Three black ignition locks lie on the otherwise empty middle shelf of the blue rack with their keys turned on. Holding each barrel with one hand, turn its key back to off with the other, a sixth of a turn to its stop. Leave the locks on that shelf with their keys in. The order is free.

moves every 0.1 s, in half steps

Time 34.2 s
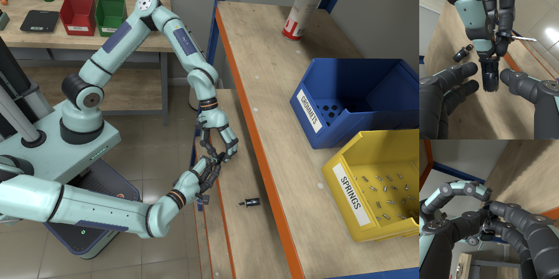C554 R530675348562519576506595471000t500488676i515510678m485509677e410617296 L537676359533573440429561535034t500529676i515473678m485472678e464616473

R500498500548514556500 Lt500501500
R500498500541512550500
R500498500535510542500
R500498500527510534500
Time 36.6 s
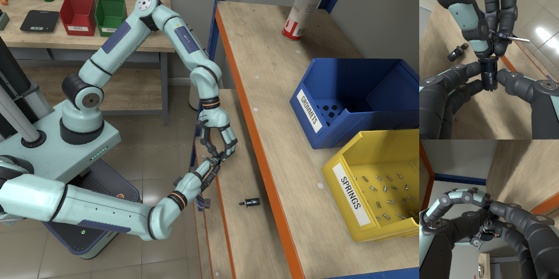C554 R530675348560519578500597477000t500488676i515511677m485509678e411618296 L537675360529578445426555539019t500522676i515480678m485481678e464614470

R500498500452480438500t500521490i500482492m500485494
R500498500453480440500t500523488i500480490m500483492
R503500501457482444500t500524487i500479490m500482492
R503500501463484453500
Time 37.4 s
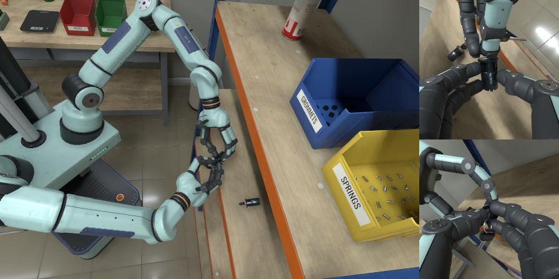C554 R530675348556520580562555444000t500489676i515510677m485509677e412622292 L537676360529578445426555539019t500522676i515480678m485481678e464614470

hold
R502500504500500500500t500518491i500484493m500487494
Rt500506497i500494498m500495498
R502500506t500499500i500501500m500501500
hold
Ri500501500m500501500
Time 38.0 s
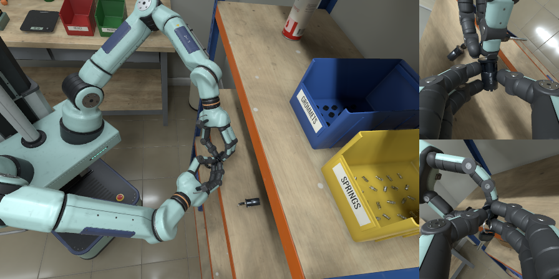C554 R530675348556520580562554443002t500487676i515512678m485510678e412622292 L537676360529578445426555539019t500522676i515480678m485481678e464614470

R498498501t500499500m500501500
R487496486t500497500i500502500m500503500
R474492470500500500500t500493500i500507500m500510500 L499500498500498500500
R468492455494504496500t500490500i500512500m500514500 L504506498502480499500
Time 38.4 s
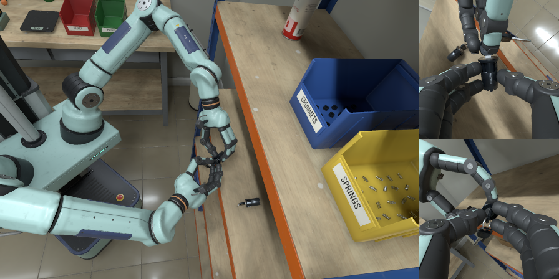C554 R528674346556520580562554443009t500483676i515515678m485515678e410620290 L537676360529578445426555538019t500522676i515481678m485481678e464614470

R466490451488506492500t500488500i500512500m500517499 L507510497503462501500
R472492455483506490500t500489500i500511500m500513500 L511510495503452501500
R480494463482508488500m500506500 L516512496503450503500e476440434
R488498471480508489500m500501501 L522512495502448504500e491458437
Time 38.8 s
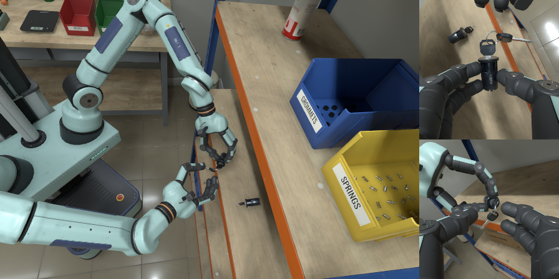C554 R523672336562524575563543435036t500470676i515528678m485530677e402614285 L539679359543580458417553515019t500522676i515481678m485481678e459602459

R491498473480508489500 L524510496500448506500e510482446
R492498471480508489500 L526510495499446507500e524496449
R493500473480508489500 L530512494499444509500e534508447
R497498473480508489500 L532514493498442512500e541516443
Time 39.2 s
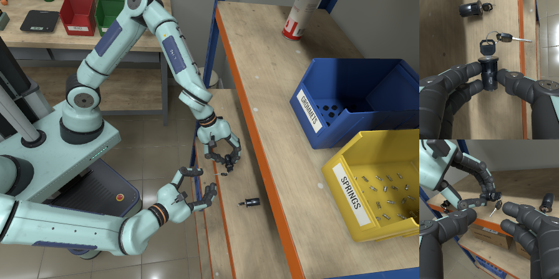C554 R521672330568528567562528426038t500469676i515530678m485530678e397609284 L545681359551582476414548482019t500522676i515481678m485481678e463600448

R498500475481508491500 L531514491495440513500e546522444
R501498476481510491500 L534514492493440514500
R503500477481510491500e486482508 L532514493494442516500
R503500477480508493500 L530516494492442517500
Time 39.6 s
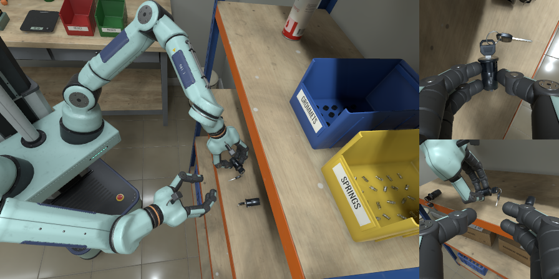C554 R522672325575532559558512419038t500469676i515530678m485530678e393606285 L552684358548587494426537445019t500522676i515481678m485481678e473606437

R506502478480508493500 L530516494490442517500
R509502479482508493500 L528514495490444517500
R509502481482508493500 L524514494488444518500
R512502482482508494500 L523514497485444517500e532538463
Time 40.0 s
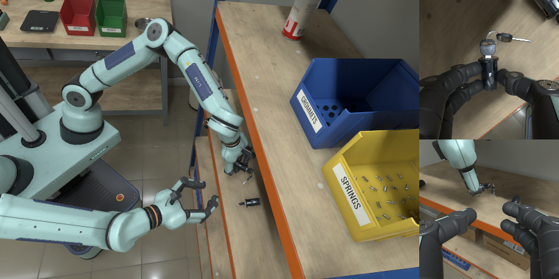C554 R524673320579535550554498416038t500469676i515530678m485530678e392604286 L558688357536593505451523416019t500522676i515481678m485481678e481612426

R513502484481508495500 L522516500484444518500
R516504482481508495500 L520516500483444520500
R518504481481510495500 L515514500481444521500
R520504481481510497500 L511514500482450519500
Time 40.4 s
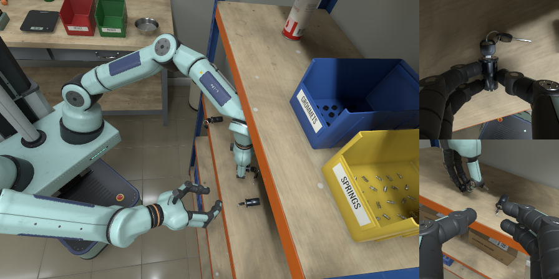C554 R527674316584538540548484414038t500469676i515530678m485530678e392603287 L561691357520598504487507401019t500522676i515481678m485481678e486620419

R520504485481510497500 L507514501488466512500
R519504488483508496500 L504512500493482505500
R509502492487506499500 L503508501
R502500495491504499500 L500504500
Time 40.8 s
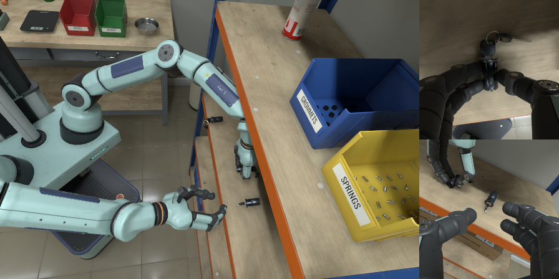C554 R531675313586540531543473414038t500469676i515530678m485530678e393603290 L562694357514599501504500400019t500522676i515481678m485481678e488624419

L500502500500500500500
L500500500
hold
hold
L497498499t500476489i500519492m500517493
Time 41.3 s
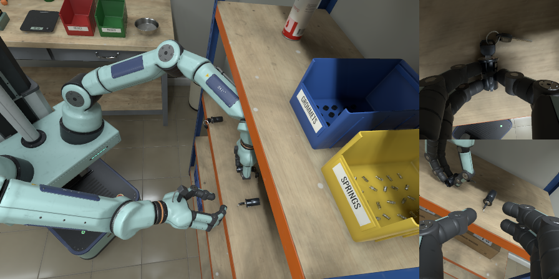C554 R531675313587541529542472414038t500469676i515530678m485530678e393602291 L562694357514599501504500400019t500522676i515480678m485481678e489624419

L496498500t500489496i500509497m500508497
Lt500501500i500500501m500500501
Li500499500m500499500
hold
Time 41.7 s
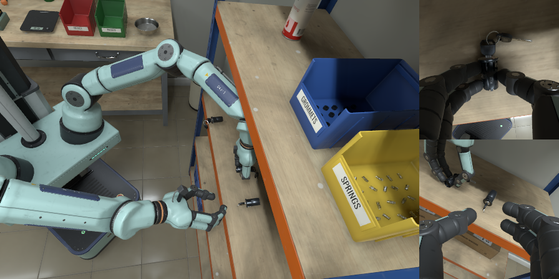C554 R531675313587541529542472414038t500469676i515530678m485530678e393602291 L562694357514599501504500400022t500524677i515479679m485479678e488623419

L497498499t500500499i500499499m500499499
L490492498501500491500t500501500i500498500m500498500
R501500502 L481482497501500482500t500505500i500493500m500494500e482470529
R509506505 L470470495500500474500t500507500i500492500m500492500e469456546
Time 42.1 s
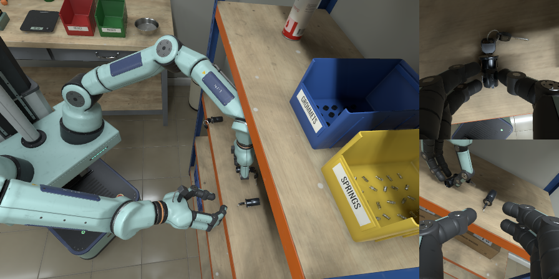C554 R531675313587541529542472414038t500469676i515530678m485530678e393602291 L560692357520598501504501400026t500526676i515476678m485477678e486620422

R520516507 L463464494494500470500t500505500
R530526509 L463470479484502472500
R537532510500502500500 L467478462472504479500
R540534513 L480484441468506485500
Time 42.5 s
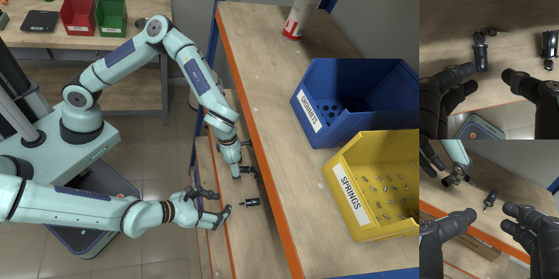C554 R536680315587541529542472414038t500469676i515530678m485530678e399607292 L553686352539592491502489401038t500531676i515470678m485471678e479611432

R541534515 L492486430469506489500
R538532512 L506486422475506491500
R534530508 L519488421476508490500e524528490
R524520505 L530494433478508490500e528536490
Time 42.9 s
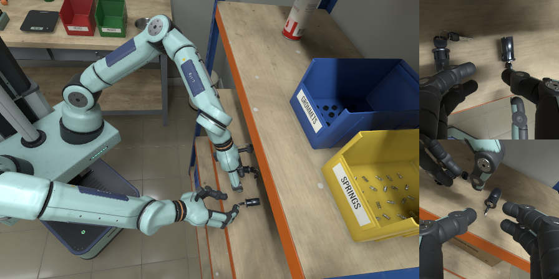C554 R544686318587541529542472414038t500469676i515530678m485530678e407614295 L554683336545585472496471404038t500531676i515470678m485470678e481613433

R512510503 L539498449483508490500
L540502470488506492500
L536502487493504494500
R500500500 L523502499
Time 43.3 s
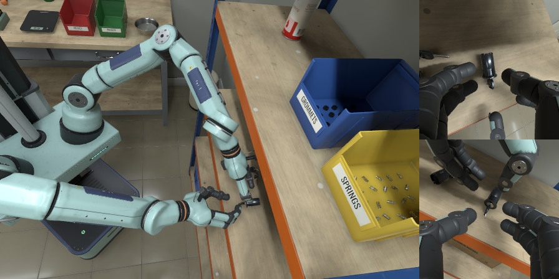C554 R546688318587541529542472414038t500469676i515530678m485530678e409615295 L562683328548580463491463408038t500531676i515470678m485470678e485619431

L509502501
L500500500499500498500
hold
hold
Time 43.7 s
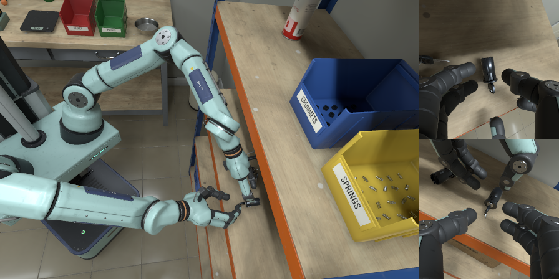C554 R546688318587541529542472414038t500469676i515530678m485530678e409615295 L563683329549579463490462408038t500531676i515470678m485470678e485620431

R507504501t500502500i500498500m500497500 L504502500499502503500i500501500
R512508503t500504500i500496500m500495500 L511504500497502508500t500497499i500503499m500502500
R522516506i500496500m500495500 L518512501497502512500t500499500i500501500m500501500
R527518508t500504500i500496500m500495500 L519516499495504515500t500498500i500502500
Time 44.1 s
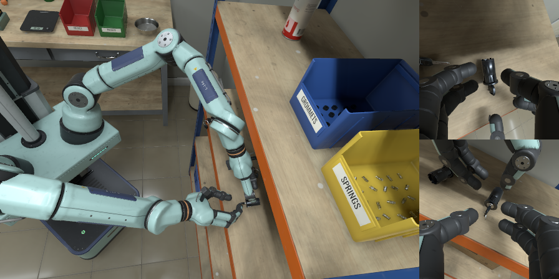C554 R548689319587541529542472414031t500472676i515527678m485526678e411618296 L565684329544581461491460409035t500529676i515472678m485471678e487623431

R530518509t500504500i500496500m500496500 L518522492494504516500t500501500i500499500
R528516510t500501500i500499500m500499500 L517524489494504516500t500501500i500499500
R525514509t500505499i500496499m500495499 L512524488495504515500i500499500
R522510506t500500501i500499500m500498500 L509520490495504513500t500499500i500502500m500501500
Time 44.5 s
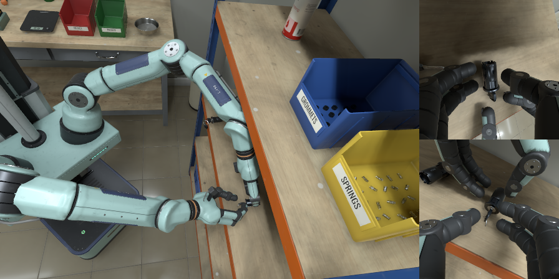C554 R554693321587541529542472414025t500476676i515523678m485522678e415624297 L569689327534583456493456411036t500530676i515471678m485471678e492631428

R515506505t500503501i500496501m500495500 L505514491496502510500t500496500i500505500m500504500
R508504503t500503501i500497501m500496501 L502510495499502507500
R503502501t500505500i500496500m500495500 Lt500496500i500505500m500504500
R502500499t500506500i500494500m500495500 Lt500496500i500505500m500504500
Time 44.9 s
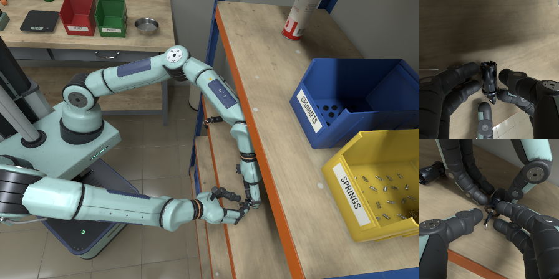C554 R557694322587541529542472414016t500480677i515520678m485517678e417626298 L569692325528584454494454411028t500526676i515476678m485475678e493634426

Rt500505500m500494500 Li500505500m500504500
Rt500505500i500495500m500495500 Lt500496500i500505500m500504500
Rt500505500i500501500m500494500 Lt500496501i500499500m500504501
Rt500505500i500501499m500494500 Lt500501501i500499500m500504501
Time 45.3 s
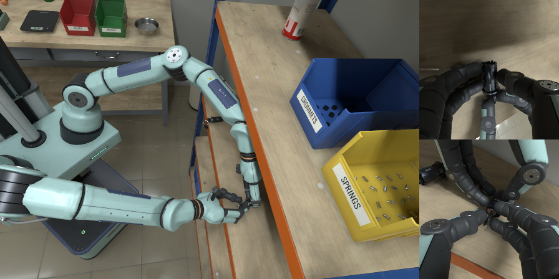C554 R557694322587541529542472414005t500486677i515517679m485511678e417626298 L569692325529584454494454411020t500522676i515480678m485479678e493634426

Rt500501500i500497499m500498500 Lt500502500m500505500
Rt500508496i500490497m500494497 L500502500t500495498i500506498m500504498
Rt500515492i500484494m500489494
Rt500519490i500482493m500486493
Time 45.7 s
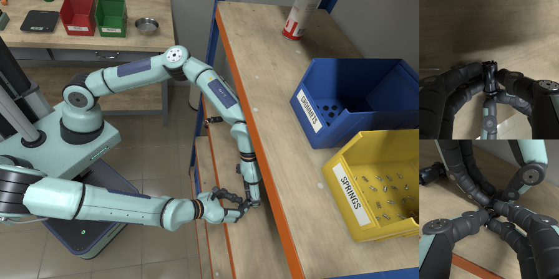C554 R557694322587541529542472414001t500488676i515515679m485508678e417626298 L569692326529584454494454411018t500522676i515481677m485481678e493634427

R497500499t500520489i500481492m500485492 Lm500503499
Rt500522488i500479491m500483492 L499500498
Rt500523487i500479490m500483491
Ri500478490 Lm500504499
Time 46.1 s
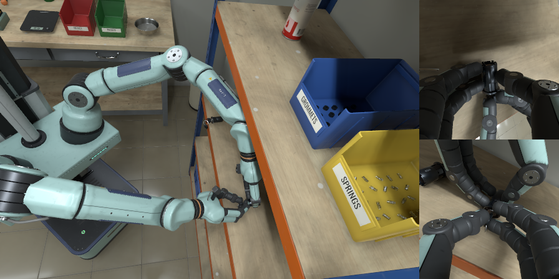C554 R557694322587540528541472414000t500489675i515514678m485507677e417626298 L569692326529584454494454411018t500521676i515481677m485481678e493634426

hold
hold
L498500496512496502500
R497500499 L497500493523492503500e495488441
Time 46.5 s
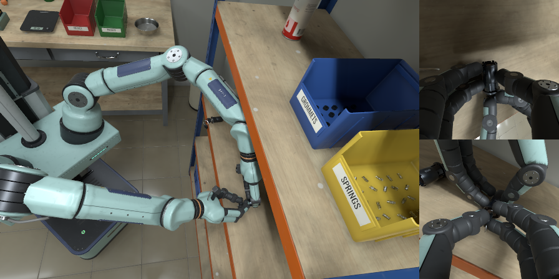C554 R557694322587540528541472413000t500489675i515514678m485507677e417626298 L569692326528585457495456410017t500521676i515481677m485481678e493633424

R499500498t500521489i500481491m500485493 L498500490534488503500e494490414
Rt500523488i500479491m500483492 L498500490540486503500e489492392
L499502487543486504500
Rt500522488i500480491m500484492 L499504487543486504500
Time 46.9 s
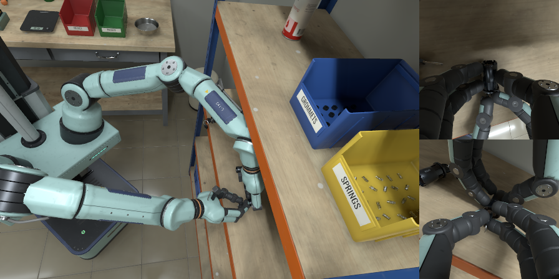C554 R557694322587540528541472413000t500489675i515513678m485507677e418626298 L569691324529594482504480402016t500520675i515482677m485481678e491631404

Rt500511495i500491496m500492497 L498506490538488503500
Rt500500499i500501500m500501500 L499508492533490501500
Rt500499500 L500506494525492502500t500499500i500501500m500503499
Ri500501500 L501504497515494500500t500500501i500501500m500501500
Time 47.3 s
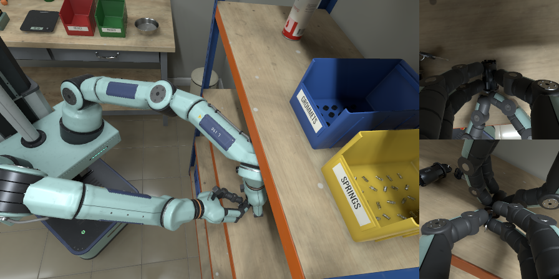C554 R557694322587541528541472413002t500487676i515515678m485508677e417626298 L569691323527596505511502401014t500519675i515482677m485481678e486636380

Rt500500499i500501500m500501500 L502504499506498500500t500501500i500499500m500499500
Rt500499500i500502500m500502500 Li500499500m500499500
Rt500495500i500506500m500507500 L503504501t500501500i500498500m500498500
Rt500493500i500507499m500510500 Lt500502500i500498500m500498500
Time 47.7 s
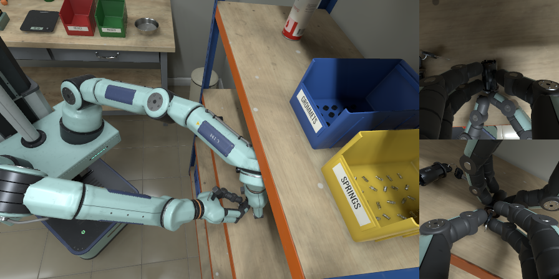C554 R557694322587541528542472414006t500485676i515517678m485510677e417626298 L569691323527596507512504401017t500520675i515481677m485480678e485638377

Rt500493500 L502504504497500499500t500505500i500495500m500495500
Rt500497501i500501500m500505501 L502504506488504498500t500509500i500493500m500493500
Ri500498501 L500500506480506498500t500510501i500493501m500493500
R498498501i500497500 L499498509471510499500t500505501m500496500
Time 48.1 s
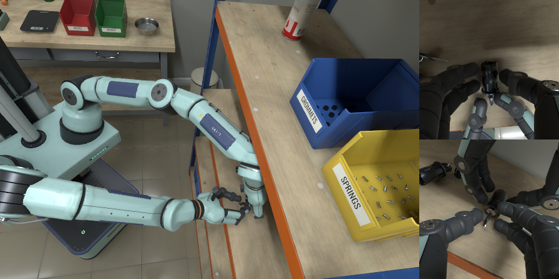C554 R557694322587541529542472414018t500479677i515521678m485519678e417626298 L569692324528596500510497401031t500528676i515475677m485473678e488634387

Ri500498500 L499498507464512498500t500501501m500499500
R497500499 L501500508462512497500e516476621
L501500508462514497500t500500501i500501500
L501500508464512498500t500497500i500504500m500504500
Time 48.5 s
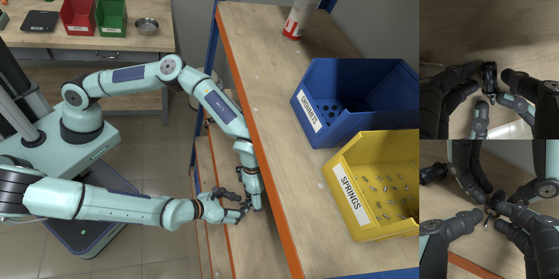C554 R557694322587541529542472414017t500479677i515519678m485519678e417626298 L569692324530592474501473404034t500530677i515473678m485472678e491630410

L501502508467510499500t500495500i500505500m500505500
L500500506476508499500t500494500i500505500m500505500
R498500501t500501500 Lt500495500i500505500m500505500
Rt500504500i500496500m500496500 L499498498t500495500i500505500m500505500
